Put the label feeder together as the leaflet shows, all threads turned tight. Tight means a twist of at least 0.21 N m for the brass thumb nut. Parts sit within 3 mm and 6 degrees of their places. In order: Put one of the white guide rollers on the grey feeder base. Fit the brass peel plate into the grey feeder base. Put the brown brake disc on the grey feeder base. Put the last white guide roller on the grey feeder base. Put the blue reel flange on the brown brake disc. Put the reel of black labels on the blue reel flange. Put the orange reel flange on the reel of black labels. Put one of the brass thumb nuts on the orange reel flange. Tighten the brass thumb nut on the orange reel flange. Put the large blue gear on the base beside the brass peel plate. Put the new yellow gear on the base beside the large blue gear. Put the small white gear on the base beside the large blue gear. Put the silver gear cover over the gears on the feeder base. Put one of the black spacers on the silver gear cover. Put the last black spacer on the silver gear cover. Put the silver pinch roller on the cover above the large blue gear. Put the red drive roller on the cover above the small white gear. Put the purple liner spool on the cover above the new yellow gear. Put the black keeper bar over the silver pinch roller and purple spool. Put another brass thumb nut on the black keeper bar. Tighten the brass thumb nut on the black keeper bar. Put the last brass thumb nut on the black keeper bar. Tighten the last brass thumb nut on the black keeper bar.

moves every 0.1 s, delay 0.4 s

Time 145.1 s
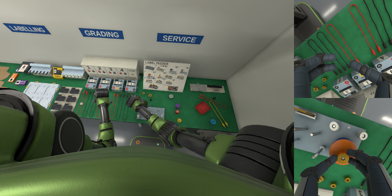C565 R497732330500600500400500491019t500481645i512516646m488517646e535646269 L422711342500600500431500573028t500523629i512478631m488478630e454654245

R501498499500569500500
R501498499499568500500
R501498499499559500500
R501498499500548501500
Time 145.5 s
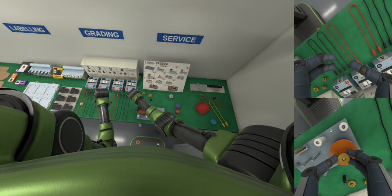C565 R497732330500600500433500575017t500482644i512516646m488517646e533641279 L423711342500600499431500573028t500523629i512478631m488478630e454654245

R501498498500540501500
R501498498500537501500
R501498498500536500500
R501498499501536500500
